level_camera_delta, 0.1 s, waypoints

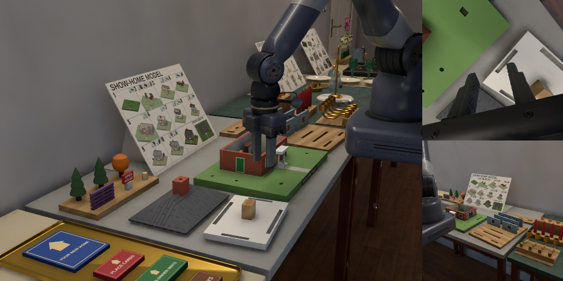R 123 392 1077, 0 100 0, 55 0 -84, 39. Base. Camera 509, 0 30 95, 100 1 0

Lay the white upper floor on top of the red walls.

R472506423500446501500 B501500500
